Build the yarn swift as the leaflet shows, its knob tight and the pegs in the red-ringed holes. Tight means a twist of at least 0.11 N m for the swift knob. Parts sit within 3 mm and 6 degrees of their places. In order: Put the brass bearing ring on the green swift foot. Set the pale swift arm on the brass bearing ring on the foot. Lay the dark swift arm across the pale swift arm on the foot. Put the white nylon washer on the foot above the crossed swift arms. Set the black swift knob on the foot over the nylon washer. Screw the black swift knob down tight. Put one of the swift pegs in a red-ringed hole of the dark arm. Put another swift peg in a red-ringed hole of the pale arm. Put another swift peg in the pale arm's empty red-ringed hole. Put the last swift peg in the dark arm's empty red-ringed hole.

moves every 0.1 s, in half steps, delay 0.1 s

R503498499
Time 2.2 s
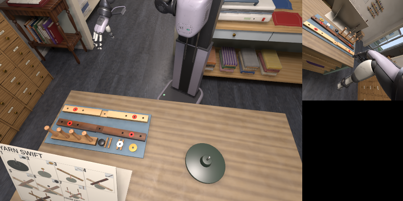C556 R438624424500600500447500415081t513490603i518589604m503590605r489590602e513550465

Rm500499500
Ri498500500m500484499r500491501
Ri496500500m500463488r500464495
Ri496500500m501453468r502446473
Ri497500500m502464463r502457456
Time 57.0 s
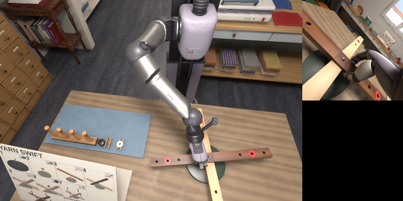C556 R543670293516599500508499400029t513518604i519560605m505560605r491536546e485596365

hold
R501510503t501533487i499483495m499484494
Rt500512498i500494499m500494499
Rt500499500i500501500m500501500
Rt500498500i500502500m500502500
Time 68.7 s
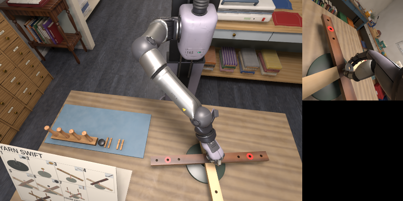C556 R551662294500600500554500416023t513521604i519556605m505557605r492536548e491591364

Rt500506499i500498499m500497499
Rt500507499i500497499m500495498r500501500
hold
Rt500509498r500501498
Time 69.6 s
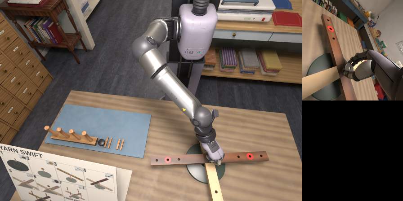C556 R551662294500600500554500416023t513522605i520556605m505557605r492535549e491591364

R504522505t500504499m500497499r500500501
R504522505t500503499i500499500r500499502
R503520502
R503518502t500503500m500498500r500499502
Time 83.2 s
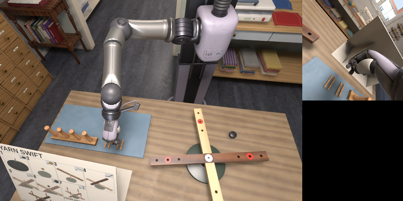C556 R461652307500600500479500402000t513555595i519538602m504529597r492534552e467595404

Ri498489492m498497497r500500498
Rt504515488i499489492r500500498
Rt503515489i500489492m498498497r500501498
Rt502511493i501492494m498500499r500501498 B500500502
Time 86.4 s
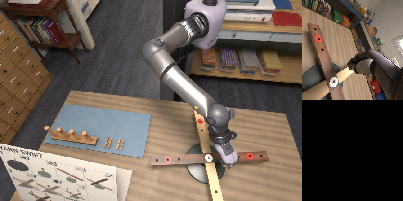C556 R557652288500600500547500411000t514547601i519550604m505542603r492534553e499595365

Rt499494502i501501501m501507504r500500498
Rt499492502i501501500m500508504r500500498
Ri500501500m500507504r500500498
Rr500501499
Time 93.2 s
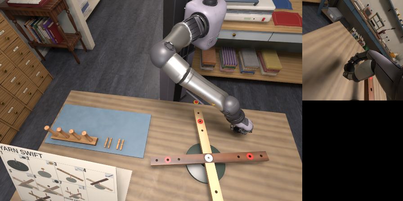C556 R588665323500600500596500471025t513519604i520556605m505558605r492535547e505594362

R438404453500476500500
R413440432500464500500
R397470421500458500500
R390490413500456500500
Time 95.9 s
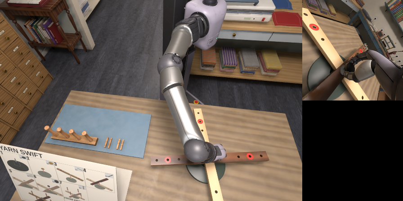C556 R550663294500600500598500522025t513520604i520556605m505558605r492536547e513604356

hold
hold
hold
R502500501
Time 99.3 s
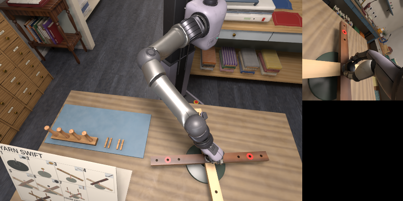C556 R551665294499600501575502434026t513521604i521558606m505561606r492536547e492606368

R499500502498626499500t501506498i498494498m500490497
R499500502498634499500t502512497i498491497m499488496e548438472
R497500501497640501500t502517496i498489497m499486496
R496500502497644501500t502521493i498486496m499484494
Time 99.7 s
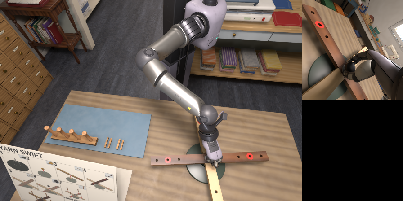C556 R551665294500600502521501402025t513521604i521558605m505560605r492536547e493605368

R496500502498646503500t501523492i497486496m500484494
R498500503499646502500t500521493i497487496m500486495
R498500503499646502500t499520494i497488497m500487496e631474456
R498500506499644502500t498519494i498490497m500489497
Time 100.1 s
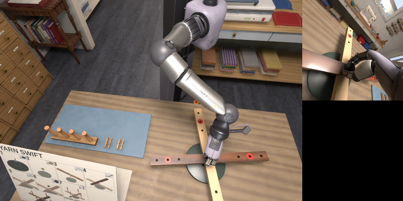C556 R551665293501600501449501414024t515520604i521556605m504557604r492536547e509592361

R498500506501644503500t497516496i499492498m501492498
R500500507501644503500t497512497i499494499m501494499
R501500506502646501500t496510498i499496499m500495499e619562474
R503500507502640501500t497508498i499498499m500496499
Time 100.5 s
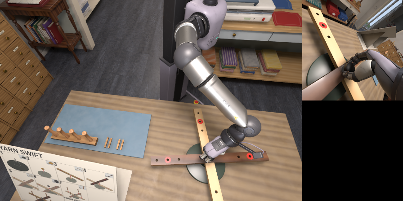C556 R551665293501600500404501472025t514519605i521555605m505557605r492536547e529593355

R504500508500606500500t498507499i499499500m500497499
R506500509500564500500t500507499i500499500r500500501
Rt501511498i500497499m500495498
Rt501512497i499495498m500493498
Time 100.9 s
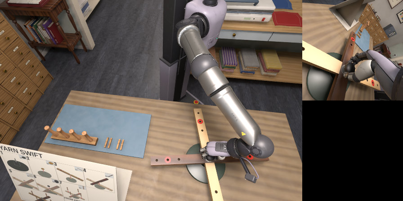C556 R550665293500600500405500532026t511518604i520556605m505558605r492536547e543603352

hold
Rt500514497i498494499m500492498r500500499
Rt500519495i498491498m499489497
Rt500520494i498490497m499489496e495508497
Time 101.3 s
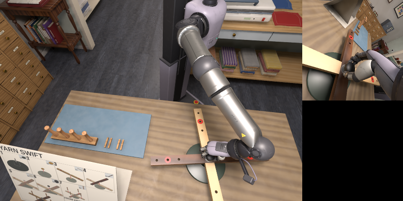C556 R551665293500600500407500537025t513519604i521556605m505558605r492536547e544604352

Rt500519495e488514497
Rt499516496i499491498m500490497e482522495
Ri499492498m500491497e478526497
Rt499515496
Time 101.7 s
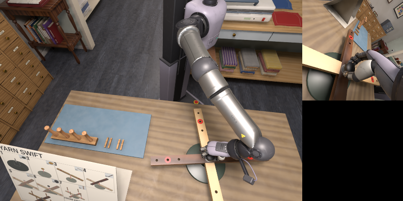C556 R551665293500600500407500537025t514520604i521556605m504558605r492536547e543605352

Rt498513497i498493498m500493498e483530496
Rt498512497i498494498
Rt498511497e489534498
hold
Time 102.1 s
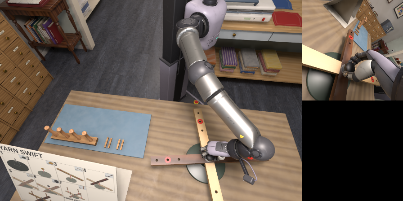C556 R551665293500600500407500537025t514520604i521556605m505558605r492536547e540609352

Rt498513497e494526498
Rt498517496i499491498m500491497e492522497
Rt498519495m500490497
hold
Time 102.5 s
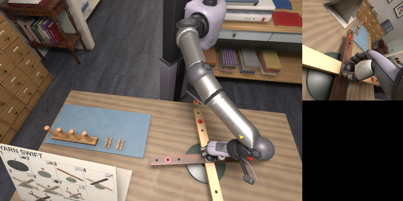C556 R551665293500600500407500537025t514520604i521556605m505558605r492536547e540610352

Rt498517495
Rt498515496i498492498m500491497
Rt497513496i498493498m500492497
R502498504501498498500t498507499i499496499m500496499
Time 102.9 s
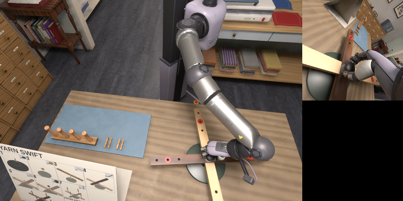C556 R551665293500600500407500537025t514520604i521556605m505558605r492536547e539612352

R504498505501494498500t500501500i501500500m500500501
R504498505501492498500t500499500i500502500m500502500
R504498505500490500500t500498500i500503500m500503500
R503498502500468500500t499497500i500503500m500504500e472476503
R501498503500430500500t499494500i500507500m500506500r500499502
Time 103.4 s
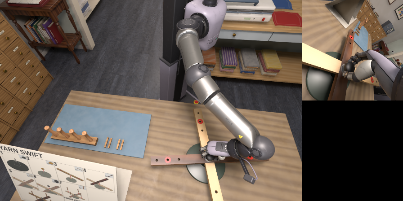C556 R551665293500600500406500534029t514518604i522559605m505560605r492536547e538612352

R499498502500390500500t499496500i499508500r500499504
R497498505501364498500i498505500r500499505
R498500506501352498500i499501500r500499505
R503498507499348497500r500499504e365494539
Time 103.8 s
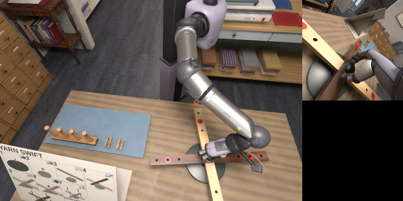C556 R551665293500600500400500490040t513513604i521566605m505566605r492535550e527606353

R504500508498346499500i500499500r500499504
R506498506498344499500
R504496505498344499500
R504496505498344499500
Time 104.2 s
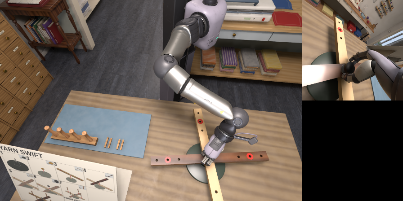C556 R551665293501600501438501422040t513513604i520566605m505566605r492534555e507606359

R502496504498348499500
R501498503497356498500
R499498502497362498500
R498498499497370498500
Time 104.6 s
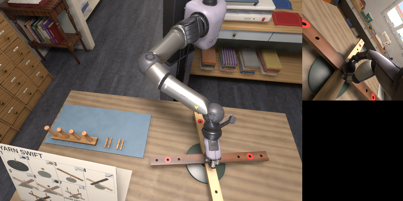C556 R551665294500600502513502401040t513513604i520566605m505566605r492534556e493610367

R499496497497374498500
R499496497497374498500
R501496496497370498500
R502494497498366496500e568490449
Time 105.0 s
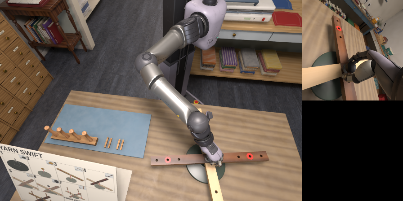C556 R550666294499600502578503437040t513513604i520566605m505566605r492534556e493611367

R504492498498358496500
R507494500497364493500t500505500i500495500m500495500
R511494502498402492500
R509496504497446493500i500495500m500495500
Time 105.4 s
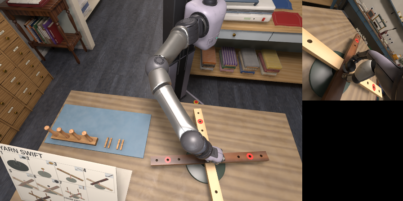C556 R550666293498600501600502494039t513514604i520565605m505565605r492534556e504610360

R504496505498484496500t500504500i500495500m501495500
R499496504498500499500t499504500
R499498504500508500500t500504499m500498499
R501498503500522500500t501515496i499493498m499493497r500500498
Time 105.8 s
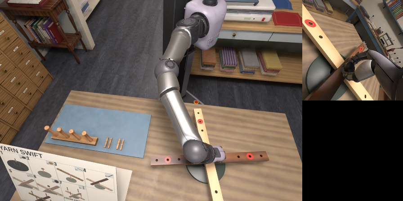C556 R551665294501600500599499516029t513518605i520559606m506560606r492534556e510610357

R499498502501560503500t503525492i498487496m499487495
R499498502501600503500t504528490i498486496m500486495r500500497
R499498504501624503500t504529489i498484495m500486495
R501498506498632499500t504527490r500500498
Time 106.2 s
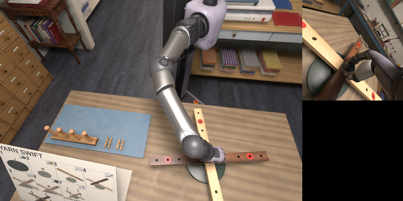C556 R551666293499600501600501493025t512521604i520558605m505558605r492534553e503609361

R501498506498630496500t504524492i497485496m500487496r500500498
R503496507498628496500t504521494i497487497m500489497r500500498
R504496505498626496500t504516495i498490497m500491497r500500498
R504496505497630498500t503511497i499491498m500493498r500500498
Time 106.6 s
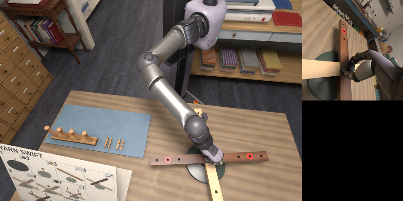C556 R551666294499600502573502432025t512521604i520559605m505559605r492534551e492611368

R504498505497634501500t503507499i499493499m500494499r500500498
R502498504497642501500t503506499i499494499m500495499r500501498e540482466
R503498502497648501500t503509498i498491498m500492498
R503498502496654502500
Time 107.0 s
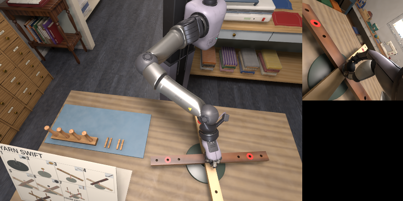C556 R551665294500600502514502401027t512521604i520560606m505560606r492534549e493610368

R502498504498656503500t503511497i498490497m500491497r500501499
R502498504498658503500t503514496i499489497
R502498504499658504500t502517496i499489497m500491497e630484448
R504496505499656504500t502521494i498488497m499490497
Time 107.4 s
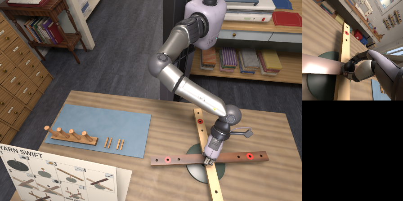C556 R551666294502600501431502428026t514520604i520558605m505558605r492536547e511604357

R504496505501656503500t502522493
R504498505501652503500i498489497
R503498507501646503500t503519494i499490497m500492497
R504498508501610503500t503518495m501493497
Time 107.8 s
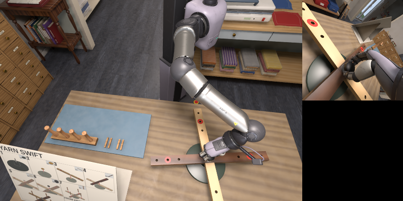C556 R551666293501600500400501491025t513520604i520558605m504557605r492536547e527605353

R504498505500568500500t503516496i499491498m501494498
R504496505t502516496
Rt501515496
hold
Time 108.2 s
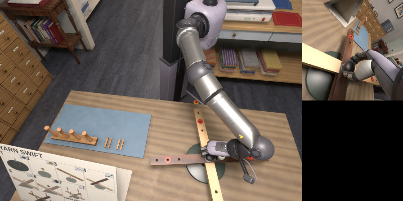C556 R551666294501600500407500538026t514520604i520558605m505557605r492536547e540609352

Rt500514497
Rt500512497i499492498m500495498
R501496503500496500500t500505499i499497499m500498499
R501496503500494500500t500499500i500501500m500501500
R501496503500492500500t500498500i500502500m500502500
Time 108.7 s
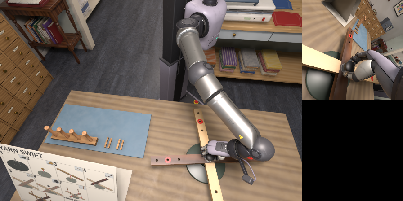C556 R551666294501600501408500539026t514520604i521559605m505558605r492536547e541609352

R501496503500488500500t500497500i500503500m500503500
R501496503500458500500t500496500i500504500m500503500
R499496502498420499500t499495500i500505500m500505500r500499503
R499498502498384499500r500498505
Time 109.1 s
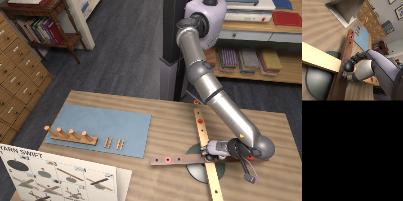C556 R551665294500600501405500532033t514517604i521562605m505561605r492536547e539608352

R499498504498362499500i499502500m500503500r500498505e376470520
R501498506500352500500t499499500r500499505
R503498507500348500500
R504498505498346499500r500500503
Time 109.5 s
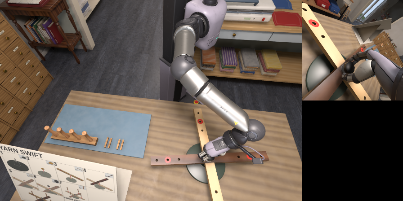C556 R551665293500600501405501469040t513513604i520566605m505565605r492533553e522603354

R504498508498344499500
R506498506498344499500
R504498505498342499500
R502498504498348499500
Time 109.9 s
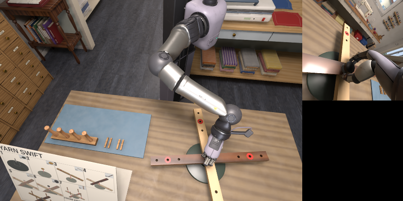C556 R551665294501600501457501410041t513513604i520566605m505566605r492533556e502605361

R501498503497356498500
R501498503497364498500
R500498500497370498500
R499496497497372498500
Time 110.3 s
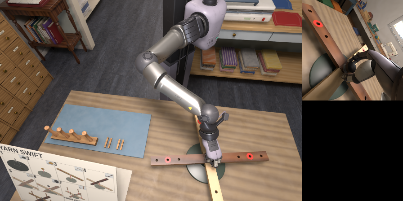C556 R551666295500600502533502406041t513513604i520566605m505566605r492533556e491611369

R499494497497374498500
R499494497497372498500
R501494498498368496500e570482451
R504494498498358496500
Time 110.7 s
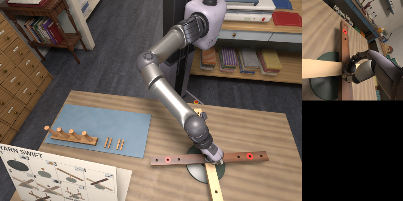C556 R550666294498600502584503445041t513513604i520566605m505566605r492533556e493610367

R507494500497368493500t500505500i500495500
R511494502498408492500
R511494502497452493500t500505500i500495500
R505496503498486496500t500504500i500495500
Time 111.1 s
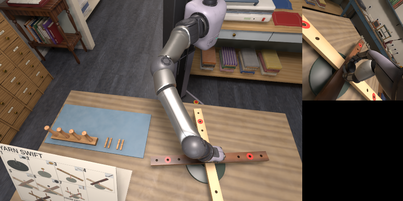C556 R550666294499600501600501509036t513516604i520562605m505566605r492533556e508608358

R502496504498502499500t500501500i500499500m500499500
R501498503500508500500t500510498i500496499m500495499r500500499
R502498501500526500500t501520494i499492497m500490497r500500497
R501498503501564503500t503530490i499487496m499486496
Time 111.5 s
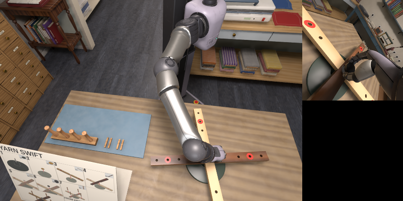C556 R551665294501600500599499514032t513517604i520559605m505564605r492533555e509608358

R501498503501602503500i499487496
R503496502499622502500i498486496m500490497r500500498
R503498502498628499500t502520494i498488497m500491498r500500498
R503498502498626496500t502522492i498486496m500490497r500500498
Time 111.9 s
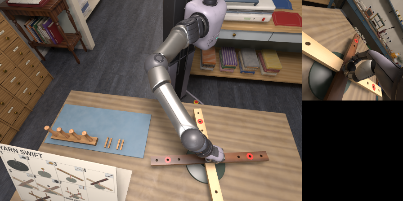C556 R551665294498600501596502474024t513522604i521558605m505560604r492534552e499608363

R503498502498624496500r500500498
R503498502497626498500r500500498
R503496502497628498500t503519494i497487497r500500498
R502496501497634501500t503518494i497488497m500491497r500501498e518488483
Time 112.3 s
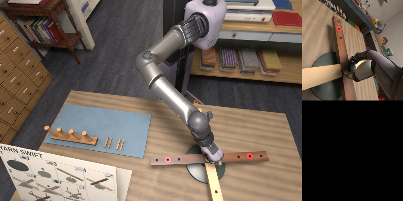C556 R551666294499600502561502421024t512522604i521558605m505561604r492534550e491611369

R500496500497642501500t503516495m500491498
R500498500497648501500t503515496i498489497m500492498
R499498502498654503500r500501499e591454443
R498498503498656503500t503514496
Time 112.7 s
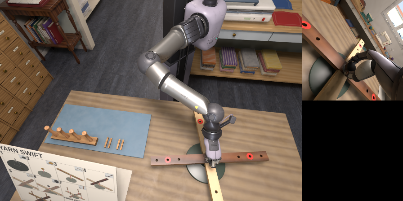C556 R552665294502600502485502401025t512522604i520558605m505561604r492535548e499606364

R498498503499658504500t502515496m500493498
R498498506499658504500e631482449
R498498506499658504500t500518494i499488497m500493498r499501500
R500498507501656503500
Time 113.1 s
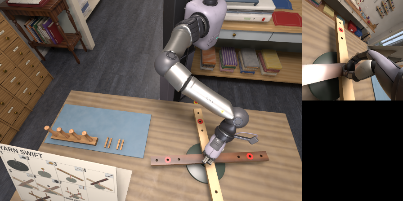C556 R551665293502600501424502436026t514521604i520558605m505560604r492535547e513602357

R500498507501652503500
R502498508502644501500t501520494
R503498509502610501500
R503498509502568501500
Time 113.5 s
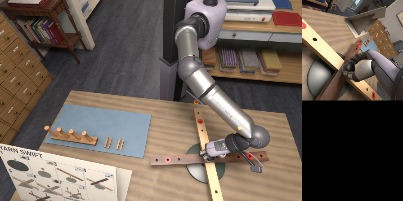C556 R551666293501600500401501510025t514520604i521557605m506559604r491536547e533604352

hold
hold
Rt500519494i497490497
hold
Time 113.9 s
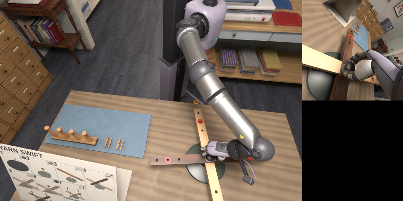C556 R551666293500600500408500539025t515520604i521557605m506559604r491536547e542608352

Rt499516496i498491498m500496499
R502496508501498498500t500507498i500496499m500498499
R502496508501494498500t500499500i501500500m500501500
R502496508501492498500t500498500i500501500m500502500
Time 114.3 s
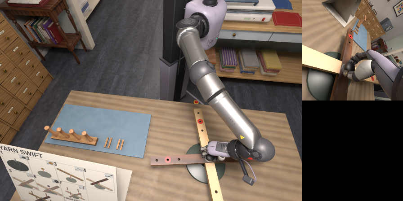C556 R551665293500600500408500539027t515520604i521558605m506560604r491536547e541608352

R501496506500486500500t499497500i500502500m500503500e484498499
R499498504500458500500t499497500i500503500m500504500
R499498502500420500500t498495500i499506500m500504501r500499503
R499498502500384500500t498496500i499506500r500499504e393466512
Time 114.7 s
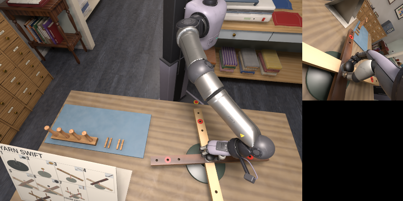C556 R551665294500600500405500532033t515517604i521561605m506563604r491536547e539607352

R499498504500362500500i499503500r500499504
R501498506498350499500r501499504
R504498505499346497500r501499504
R506498506499344497500
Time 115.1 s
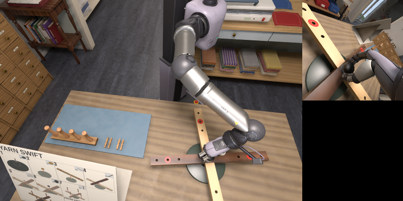C556 R551665293500600500405500469040t513513604i520566605m506565605r491535552e522602354

R506498506500342500500
R506498506498342499500r500500501
R504498505498342499500
R502498504498348499500
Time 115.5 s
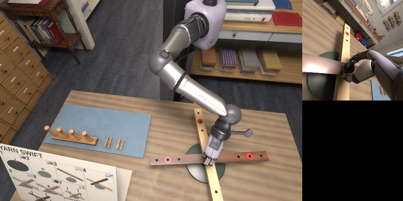C556 R551665294501600501458501409040t513513604i520566605m506565605r492534555e503604361

R501498503497356498500
R499498502497364498500
R500498500497370498500
R498496499497376498500
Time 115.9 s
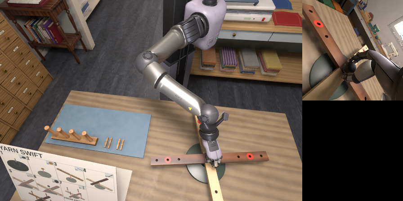C556 R551666295500600502534502406040t513513604i520566605m506565605r492534555e491611369

R499496497497376498500
R499494497497374498500
R501494498498368496500e571482449
R504494498498360496500
